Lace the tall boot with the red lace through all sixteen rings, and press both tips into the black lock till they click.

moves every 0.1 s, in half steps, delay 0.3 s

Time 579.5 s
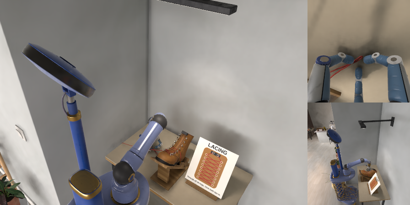C536 R506848589500600499551500586027t500479633i518510632m481511632e511735526

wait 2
R500502500
R500504500
hold
R500502500
R500502500
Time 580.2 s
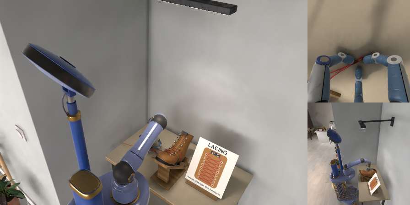C536 R506848589500600499551500586027t500479633i518510632m481511632e511735526

R500504500
hold
R500500500i500500501m500500501
hold
hold
Rt500499500i500501501
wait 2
Rt500504500i497499500m503499500
Rt500505500i496498500m504498500
Rt500505500m504498500
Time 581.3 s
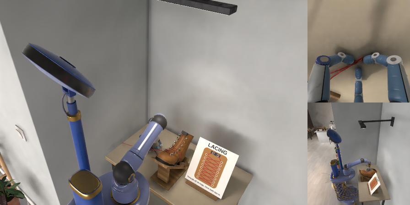C536 R506849589501600500551500586027t500478633i518510632m481511633e511735526

Rt500504500i496498500m504498500
Rt500504500i496498500m504498500
Rt500504500i496498500m504498500
Rt500504500i496497500m504497500
